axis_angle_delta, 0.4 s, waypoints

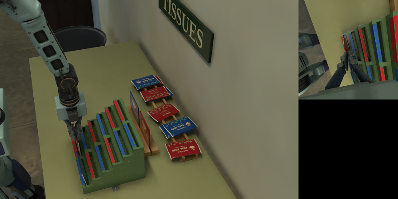R 312 -8 96, 0 13 -99, 100 0 0, 2. Base. Camera 274 -968 971, 25 75 -61, 95 -32 -1

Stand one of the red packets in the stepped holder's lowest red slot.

position: 0.1 1.2 -1.5; rotation: -0.99 -0.10 -0.08 9.4; gripper: 0.4
base: 0.0 0.0 0.0
